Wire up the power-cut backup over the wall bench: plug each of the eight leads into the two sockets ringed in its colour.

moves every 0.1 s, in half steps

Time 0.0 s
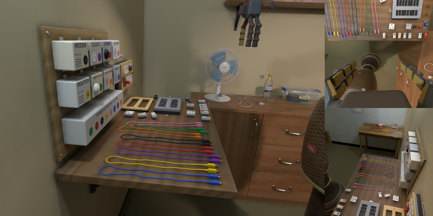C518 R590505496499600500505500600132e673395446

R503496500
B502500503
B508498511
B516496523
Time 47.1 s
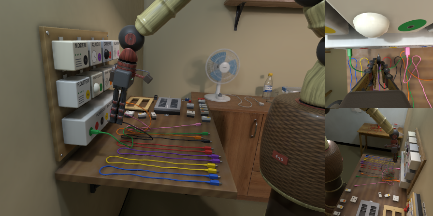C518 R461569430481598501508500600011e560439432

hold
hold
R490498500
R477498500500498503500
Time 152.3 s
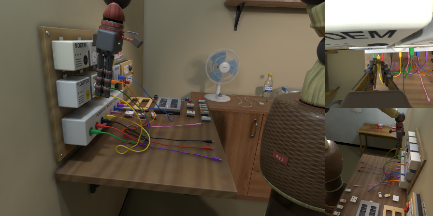C518 R454540413482598502509500600011e564433424

R479496502500500503500
R482494501
R483492502501500506500
R479492502
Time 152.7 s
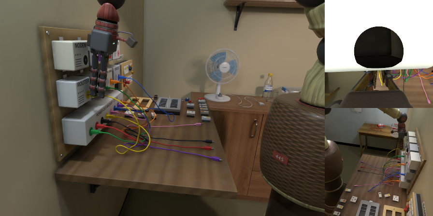C518 R451541413482598502510500600011e561436424

R473492502500498507500
R469492502
R469492502500500510500
R472492501
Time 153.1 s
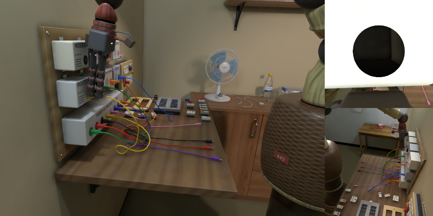C518 R449541413482598502509500600011e559438424

hold
R483494500498500506500
R496494499498500503500
R503494500499500502500
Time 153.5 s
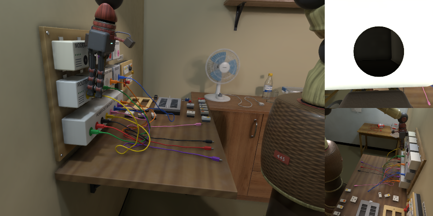C518 R449541413482598502509500600011e559438424

R507496498
hold
R507496498500500500500
hold
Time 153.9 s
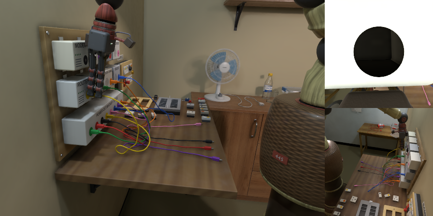C518 R449541413481598502509500600011e560436424

hold
R507496498498500499510
R507496498498500499507
hold
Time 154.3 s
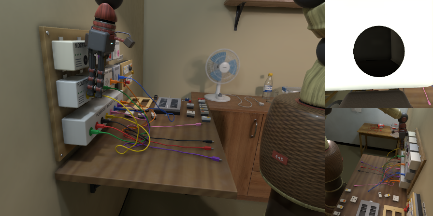C518 R449541413482598502510500600011e560436424

hold
hold
hold
hold
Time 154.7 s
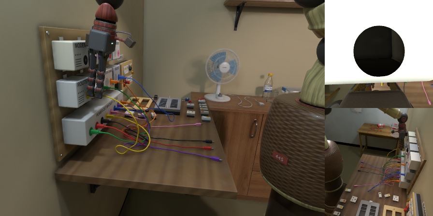C518 R449541413482598501509500600018e561436424

hold
hold
hold
R510478500
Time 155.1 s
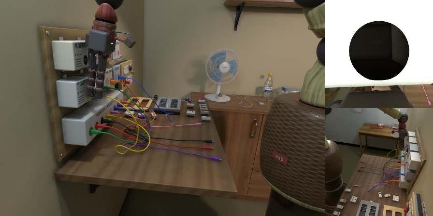C518 R449541413482598501509500600018e560436424

R518458499502496501500
R535438496500484503500
R554438495500468500500
R568450496498444499500
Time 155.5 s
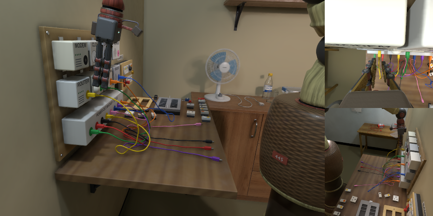C518 R454533413481598500502500600018e568427425

R574470495500426497500
R575488496501416498500
R577500498500414500500
R578510499498416499500
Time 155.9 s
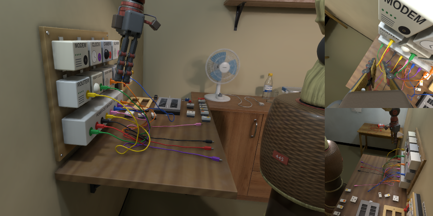C518 R471528412484598490445499583018e579418428

R580516500500416497500
R582522501500416497500
R583528502500416497500
R585532504498418499500
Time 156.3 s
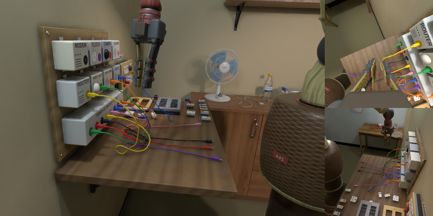C518 R487533412493598483407500538018e585415430

R586538505498418499500
R588544506500420500500
R587550508501420498500
R587554508501422498500
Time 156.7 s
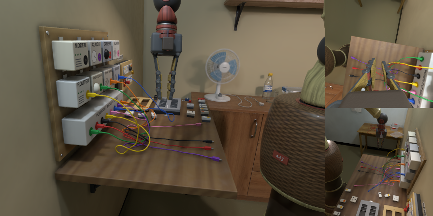C518 R504542413503598482402499481018e588414431

R588560509498424499500
R590566510498426499500
R590572513500430500500
R589576512500434500500
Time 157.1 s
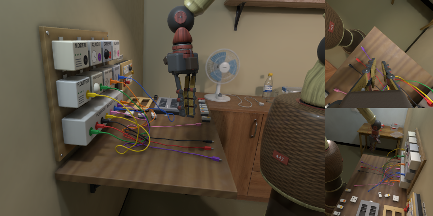C518 R520555415511598485421499439018e589416431

R589584512501440498500
R583586512501448498500
R579586512500456500500
R566576509500470500500
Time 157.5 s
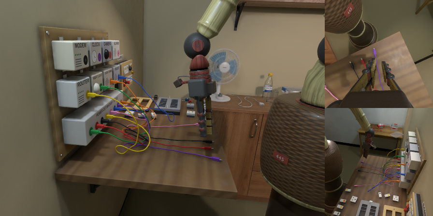C518 R539575418517598492455500411018e587421429

R552564507500482500500
R535546504500492500500
R524530501
R512512501
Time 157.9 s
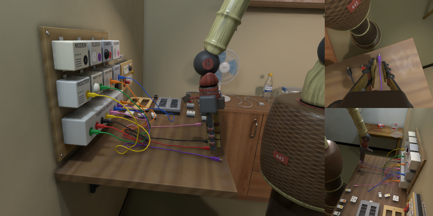C518 R547586418518598493463500407018e583426428

R504502501
R500496500
hold
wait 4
R500498503
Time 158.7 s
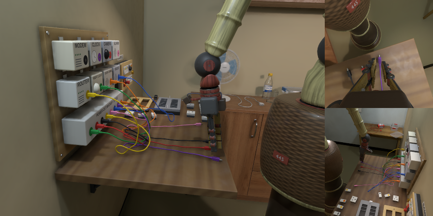C518 R548587418518598493463500407018e583426428

hold
hold
hold
R498502499
R494508498
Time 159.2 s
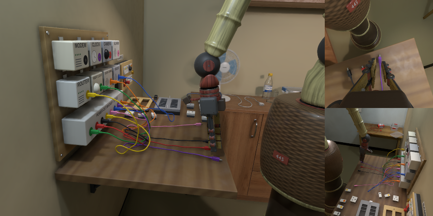C518 R547587419518598493463500407018e583426428

R493516500
R494520501
R502526501
R502526501499498502500
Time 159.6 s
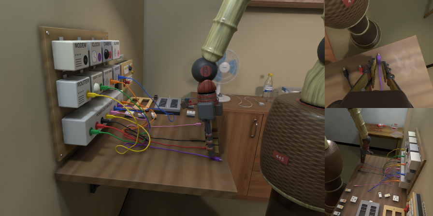C518 R546592418518598493463500407018e579430428

R504522501
R503516500
Re472506497
hold
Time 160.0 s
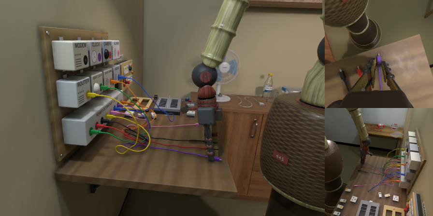C518 R546595418517598493463500407018e577432428

hold
R502500501500500500482
hold
hold
hold
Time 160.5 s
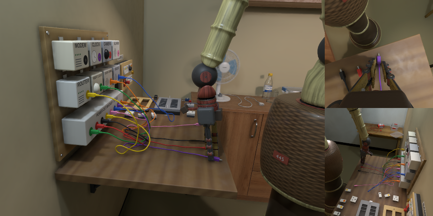C518 R546596418517598493463500407018e576432428

hold
hold
hold
hold
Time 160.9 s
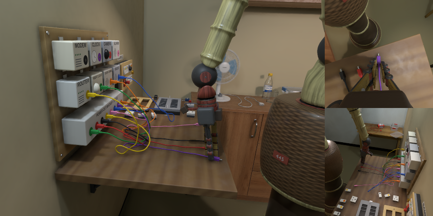C518 R546596419518598493463500407011e576432428

hold
hold
hold
hold
R500480500
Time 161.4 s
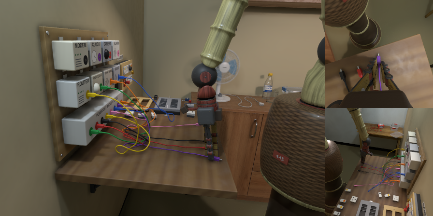C518 R546596419518598493463500407011e576432428

R500456500
R496424502
R495402504
R481378506498504499500
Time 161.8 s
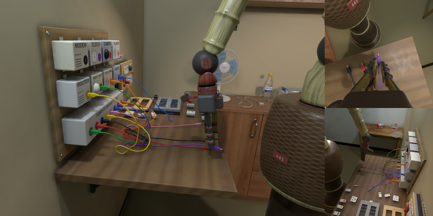C518 R545582419517598493463499407011e584423429

R471366506500510497500
R457362508501524498500
R449366512501538498500
R442376514500554497500
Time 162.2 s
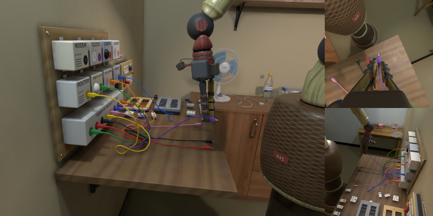C518 R537555420515598490449499414011e598411432

R438388516498568499500
R436404515500578500500
R436414515500582500500
R439424514500584500500
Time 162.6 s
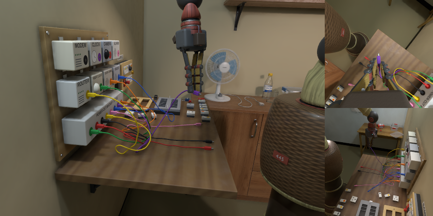C518 R524535423509598483413499451011e603406435

R441434516500584500500
R442442517502586501500
R442448517502588501500
R444454515500588500500
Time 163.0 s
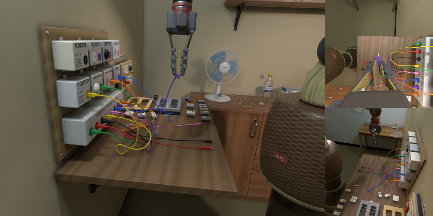C518 R511523427498598481401500511011e605404436

R444458515500588500500
R442464517502588501500
R441468518502588501500
R441470518502588501500
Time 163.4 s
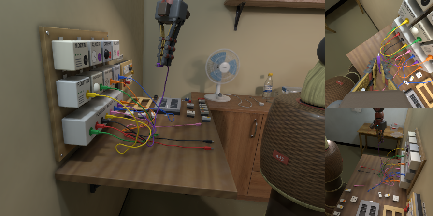C518 R499516431487598486426500567011e603404437

R438474519502588501500
R432478521502588501500
R423484522500586503500
R410492523500576503500
